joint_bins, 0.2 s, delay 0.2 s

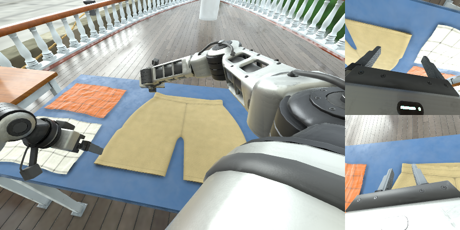R joints 78 46 -105 66 -143 55 94, 628 -454 908, 54 -51 -67, -69 -72 0, 49. L joints 73 17 -84 87 73 -70 12, 479 -37 943, 15 -31 -94, 84 54 -5, 110. Torso joints 468. Base. Head -45 45. Camera 98 -57 1344, 50 -50 -71, -71 -71 0

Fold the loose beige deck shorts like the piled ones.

128 128 128 128 128 128 128 114 130 125 125 126 127 129 132 255 128 128 128 128 128 128
